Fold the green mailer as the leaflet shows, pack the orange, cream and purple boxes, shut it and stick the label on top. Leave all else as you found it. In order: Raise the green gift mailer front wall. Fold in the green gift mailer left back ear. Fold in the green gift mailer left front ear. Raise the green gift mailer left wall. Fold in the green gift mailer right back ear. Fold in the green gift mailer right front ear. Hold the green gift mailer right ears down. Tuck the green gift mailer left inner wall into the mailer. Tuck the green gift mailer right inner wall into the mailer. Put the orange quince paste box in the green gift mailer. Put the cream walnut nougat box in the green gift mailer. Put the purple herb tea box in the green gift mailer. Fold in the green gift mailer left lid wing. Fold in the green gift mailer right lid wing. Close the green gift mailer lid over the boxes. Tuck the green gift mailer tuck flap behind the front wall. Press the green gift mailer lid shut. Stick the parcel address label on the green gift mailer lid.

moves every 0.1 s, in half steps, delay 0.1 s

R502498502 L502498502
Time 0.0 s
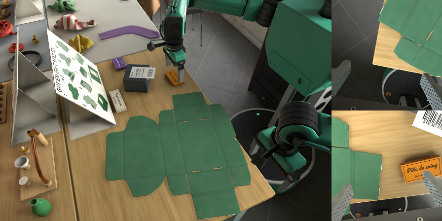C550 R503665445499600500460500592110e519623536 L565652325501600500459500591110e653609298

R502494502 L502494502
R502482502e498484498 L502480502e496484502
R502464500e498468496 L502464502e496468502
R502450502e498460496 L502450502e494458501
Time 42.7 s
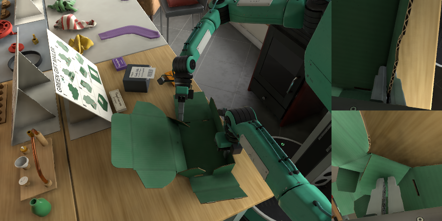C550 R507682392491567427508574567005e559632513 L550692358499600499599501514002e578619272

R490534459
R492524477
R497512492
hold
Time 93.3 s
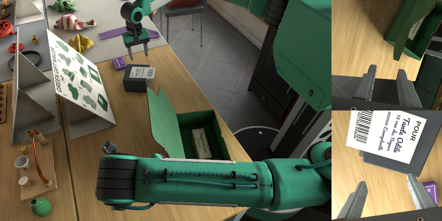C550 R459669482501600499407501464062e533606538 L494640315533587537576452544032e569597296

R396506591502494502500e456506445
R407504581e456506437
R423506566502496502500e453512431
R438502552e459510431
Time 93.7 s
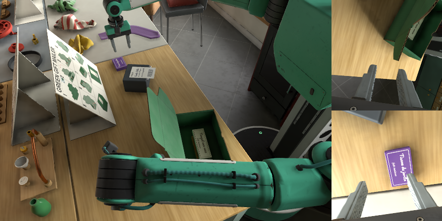C550 R437671501501600499408501461062e526608529 L494641315533587537576452544032e569596296

R460500534
R478498520
hold
hold
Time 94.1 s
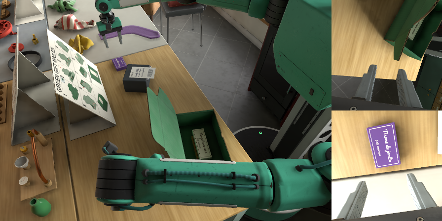C550 R427671510501600500408500460062e520609519 L494640315533587537576452544032e570596296

hold
hold
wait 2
R504496496
hold
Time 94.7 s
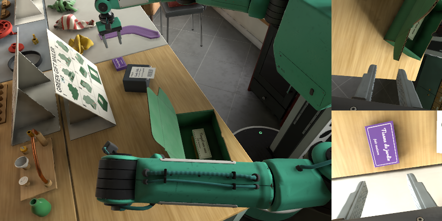C550 R427671510500600500408500460062e520609518 L494640315533587537576452544032e570596296

hold
hold
R507514487500498500524
R515534471
R520554460
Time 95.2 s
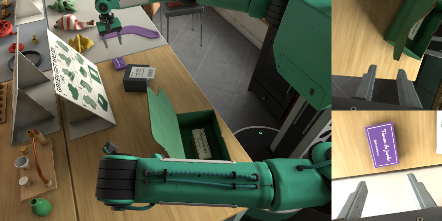C550 R427672509500600500408500460062e520609519 L494640315533587537576452544032e569596296

R523564456
R520568462
R515562473
R509552487e494522483
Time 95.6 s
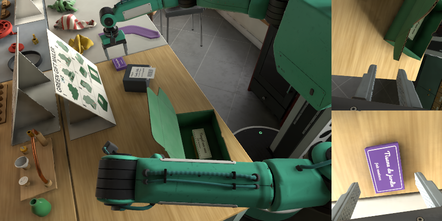C550 R430686501500600500409500459086e521615520 L494640315533587537576452544032e569596296

R505540494
R504520498
R504506498
hold
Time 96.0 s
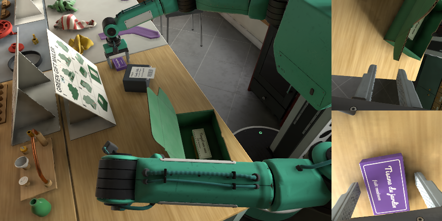C550 R431695499500600500409501459086e520618519 L494640315533587537576452544032e569596296

hold
hold
R502496500500500500464
hold
hold
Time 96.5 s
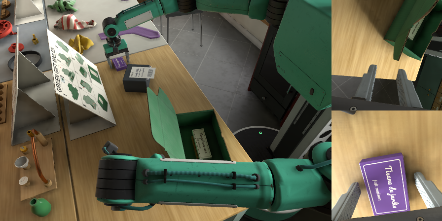C550 R431695500500600500409500459074e521619519 L494640315533587537576452544032e569596296

hold
hold
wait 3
R502478498
R502454498
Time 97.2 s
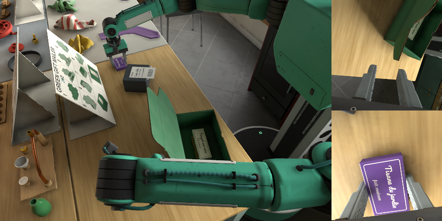C550 R431695500500600500409500459056e520619519 L494640315533587537576452544032e569596296

R502426498
R506412497
R513396491e505454513
R528394481500502500500
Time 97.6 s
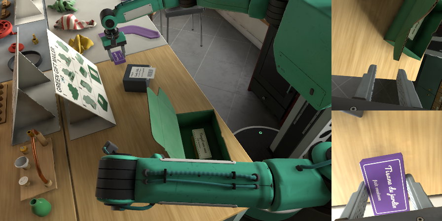C550 R431682499500600500409500459056e522613521 L494640315533587537576452544032e570596296

R565422455500504500500
R604462431500506500500
R626486417500508498500
R628490413498508498500e532490540
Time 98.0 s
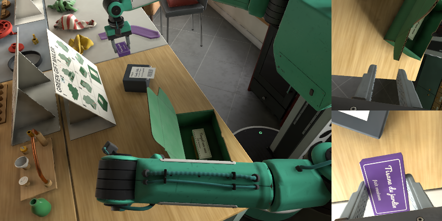C550 R443667491499600501408499462056e528606532 L494640314533587538576452544032e569596296

R626492413498506498500
R626494413498506498500
R630496411500508498500
R628494413500508498500
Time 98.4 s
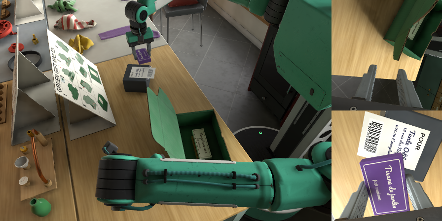C550 R470665473499600500406499466056e535605540 L494640314533587537576452544032e569596296

R628492411498508498500e491494489
R628494411498508498500
R628494411500508498500
R626494411500506498500
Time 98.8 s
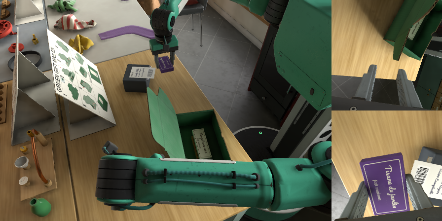C550 R496664455499600500404499472056e535604540 L494640315533587537576452544032e569596296

R621494402500506498500e450488438
R612496393498508498500
R585500378498508498500
R559504364500508498500
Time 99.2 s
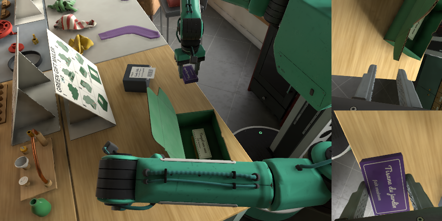C550 R520663436499600500403499477056e526602528 L494641315533587537576452544032e569597296

R534508351500506498500e429496339
R517508345498506500500e445496339
R508508346498506500500
R508512350498506500500
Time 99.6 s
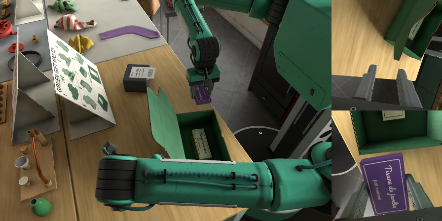C550 R528665406500600501402500482056e512601497 L494641314533587537576452544032e569596296

R503516360498506502500
R499526375498506502500e497518375
R494546409
R492566445
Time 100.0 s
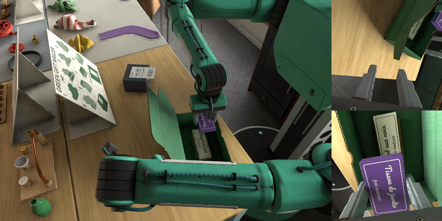C550 R528668377500600501401500486056e509603467 L494641314533587538576452544032e569596296

R492570477
R497562494
R500546502
R502532502
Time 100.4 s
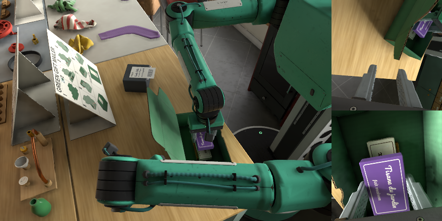C550 R527681370500600500401500487056e509611460 L494641314533587538576452544032e569596296

R502516500
R500504500
hold
hold
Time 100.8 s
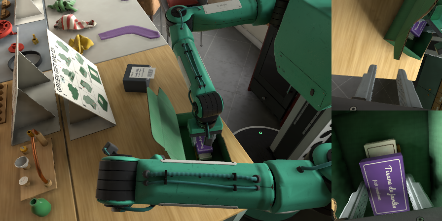C550 R527686370500600500401500487056e509614459 L494641314533587538576452544032e570596296

hold
hold
R502498504
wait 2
R500498502
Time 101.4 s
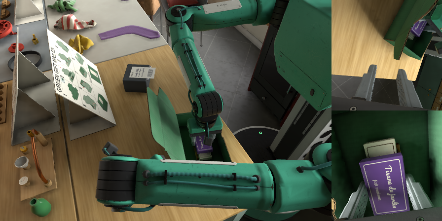C550 R527686370500600500401500487056e509614460 L494641314533587538576452544032e569596296

hold
hold
R502498502500500500519
hold
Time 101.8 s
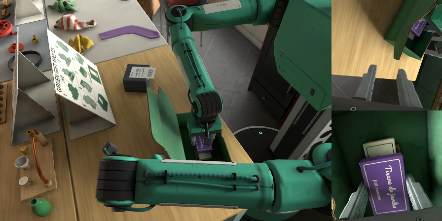C550 R527686370500600500401500487056e509614460 L494641314533587538576452544032e569596296

hold
hold
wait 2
R502490502
R502472502e500484498
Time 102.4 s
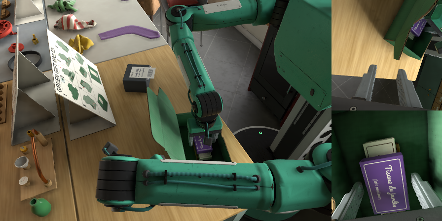C550 R527686370500600500401500487075e509614460 L494641314533587538576452544032e569596296

R506446503e498468502
R513424505e497460506
R515418528494500495500e498466536
R505418563489500489500e494472590
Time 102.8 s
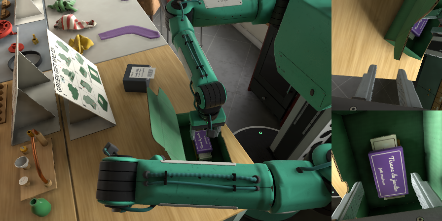C550 R528674371500600500401500487075e509608461 L494640314533587538576452544032e569596296

R500430597484502482500e502492635
R490432612480502480500e511496656
R489440620480502478500e525508662
R487436617478502478500e539510661
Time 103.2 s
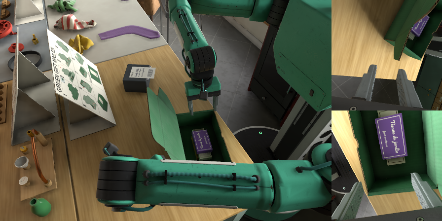C550 R527659391512598487401510487075e509604485 L494641314533587538576452544032e569597296

R488440615478502478500e550516650
R482440613478502478500e561514641
R460452590478502478500e553514602
R428470555478502478500e534524558
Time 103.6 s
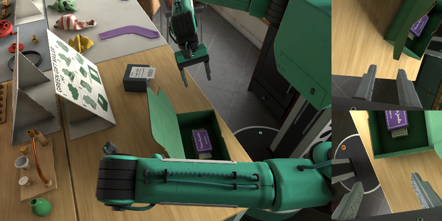C550 R523647414526592472404523486075e520606518 L494641314533587537576452544032e569596296

R404486516480502478500e505520511
R395504485484502480500
R393512468486500484500
R393514464485500486500
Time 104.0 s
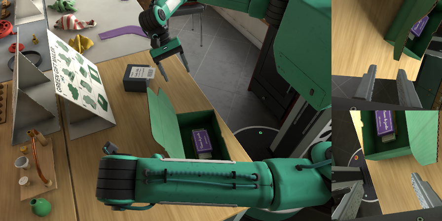C550 R503645416540582459408536483075e523610523 L494641314533587537576452544032e569597296

R395514467485502486500e465524428
R397514467485504486500e466522420
R403512467487502489500e469520414
R415512471489502491500e471514414
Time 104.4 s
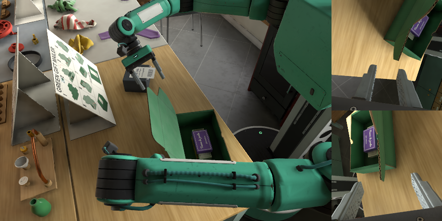C550 R480647410548573450412543479075e516615510 L494640314533587537576452544032e569596296

R434508477491502493500
R454506483492502495500
R475502489
R490500495
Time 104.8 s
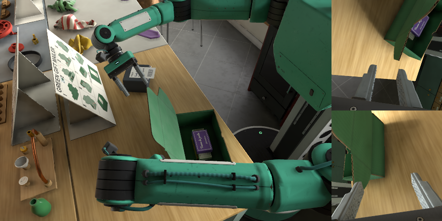C550 R467649405551566446415547477075e512617496 L494641314533587537576452544032e570596296

hold
R502498498500500500500
hold
hold
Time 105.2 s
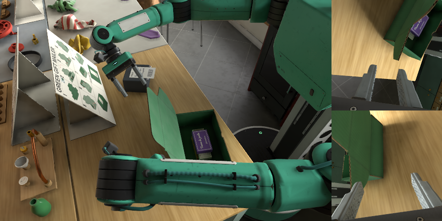C550 R466649405551566446415547477075e511618493 L494640314533587537576452544032e570596296

B498504496
R504498500 B493514485
B485528471
B479541460
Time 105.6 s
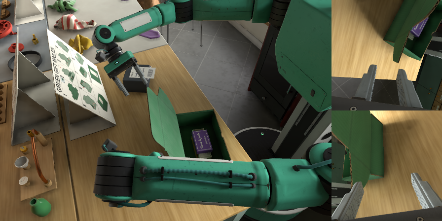C550 R468650408550566444414547479075e514618494 L493641317534587536577452541032e569596295

B477547454
B478546454
R498502500 B481538461
B487526473
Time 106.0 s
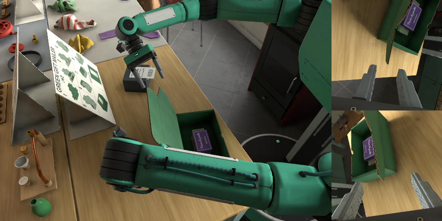C550 R484649414542567438412546490075e539618496 L497640320538587532582452531032e569596291

B494511488
hold
hold
hold
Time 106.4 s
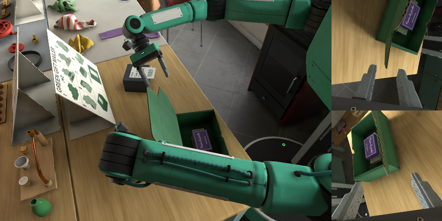C550 R487650417540566437412547493075e548618495 L497641323539587531583452528032e568596291

hold
hold
hold
hold
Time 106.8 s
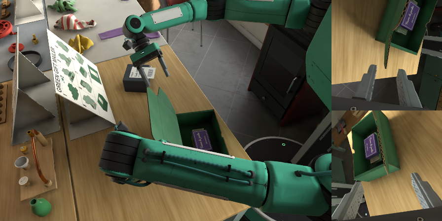C550 R487649417540566437412547493075e548618495 L497640322539587531583452528032e568596290

hold
hold
R504500496500500500460 L506500501
R513512487500500502460 L509512511496492504500
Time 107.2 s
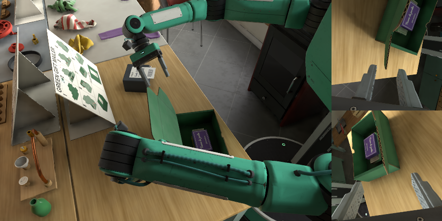C550 R487649417540566437412547493074e548618495 L497641323539587531583452528032e568596290

R523526476500502504469 L514526522493486505500
R528536467 L520542524493490505500
R526540463 L524554523496494504500
R524538464 L522554518
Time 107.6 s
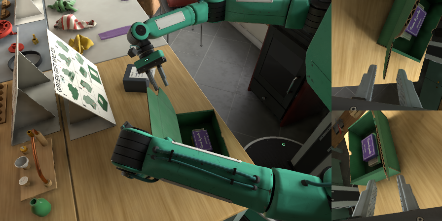C550 R491655412539567436411545494032e549621497 L500647327535589529583456536032e570598285

R519528472 L519540514
R512514483 L513520509e500508500
L506504503
hold
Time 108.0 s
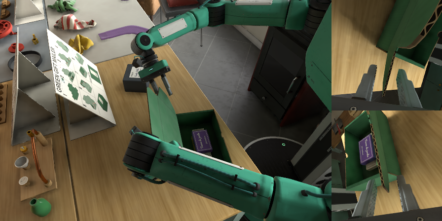C550 R494661407539567436411545494032e549625496 L503655330534589529582457537032e572602282

hold
R502498500500500500468 L504498500500500500468
hold
hold
